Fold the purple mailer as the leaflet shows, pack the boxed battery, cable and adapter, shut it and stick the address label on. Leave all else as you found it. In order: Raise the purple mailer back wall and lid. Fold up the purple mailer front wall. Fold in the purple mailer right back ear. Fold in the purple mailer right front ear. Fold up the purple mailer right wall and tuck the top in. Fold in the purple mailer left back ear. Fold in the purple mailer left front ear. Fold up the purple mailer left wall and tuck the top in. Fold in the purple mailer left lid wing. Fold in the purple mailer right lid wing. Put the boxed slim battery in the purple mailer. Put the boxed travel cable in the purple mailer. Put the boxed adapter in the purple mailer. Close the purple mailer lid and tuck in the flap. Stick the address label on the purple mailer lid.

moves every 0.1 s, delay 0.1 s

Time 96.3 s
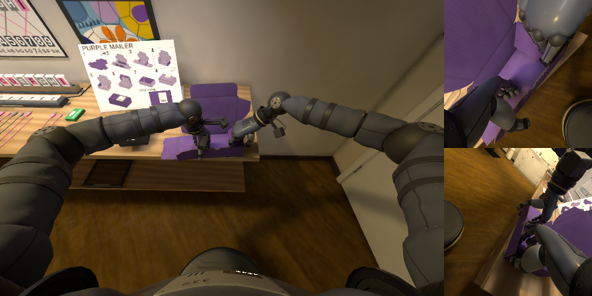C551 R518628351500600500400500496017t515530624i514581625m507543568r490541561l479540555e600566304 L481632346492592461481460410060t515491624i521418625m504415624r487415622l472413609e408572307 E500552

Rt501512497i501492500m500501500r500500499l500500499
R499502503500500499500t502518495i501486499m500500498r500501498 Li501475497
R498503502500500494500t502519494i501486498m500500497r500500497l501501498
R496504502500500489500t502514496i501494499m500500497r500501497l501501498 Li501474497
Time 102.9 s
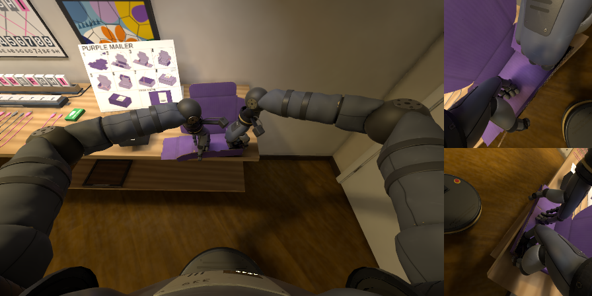C551 R519630351534594502406534495005t512532623i518559623m506544564r490542556l478541551e588558312 L481632347492592461481461410061t515491624i521415625m504415626r487415622l472413609e408572307 E500552

Rt502504500i497507502m500500502r500500502l500500502
Rt501504500m500499503r500500503l501499503 Lm500499500
Rt501503500i498505501m500499504r500499504l501499503 Li503477496
R500503504499500500500m500500504r500499503l501499503 Lm500500499
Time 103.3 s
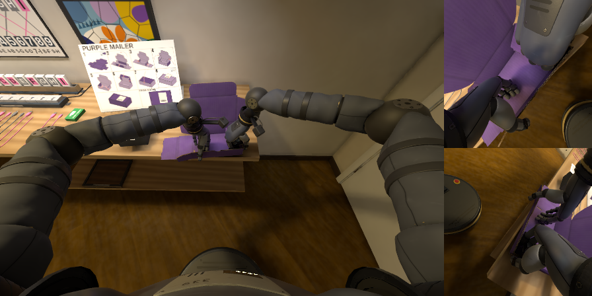C551 R519629351534594502406534495007t514532624i517562624m506544566r490542558l479541553e588558312 L481631347493592461481461410061t515491624i521415626m504414626r487415622l472413609e408572307 E500552

Rm500500504r500499503
Rl500499502
Rt501502500r500500502 Lm500500501
R500502503500500500500
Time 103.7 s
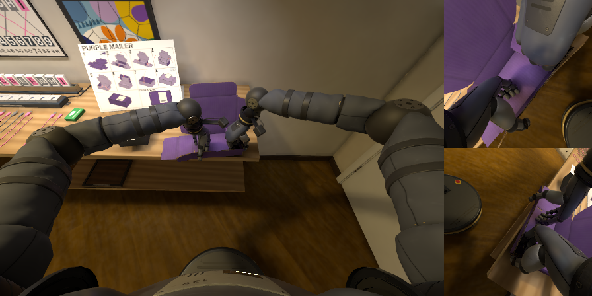C551 R519629350534594502406534494007t514532624i517563624m506544569r490541562l479539556e588558312 L481632347493592461481461410061t515491624i521416625m504415625r487415622l472413609e408572307 E500552

hold
Rt501503500i499503501m500500501
Rt501503499 Li504477498
R500502503500500500500
Rm500500501
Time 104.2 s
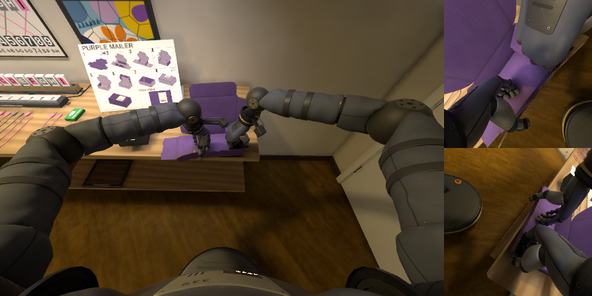C551 R519629350534594503406534494006t515532624i516564625m506544570r490541563l479539557e589558311 L481632347493592461481461410060t515491624i521416625m504416625r487415622l472413609e408572307 E500552

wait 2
Lm499500500
R499503504499501500500t501501500i499504500m500500501l500500501
R499504507499503500500t500491501i498510501m500500502r500500502l500500502 Lm499499499
R498504508499504500500t500481501i498517501
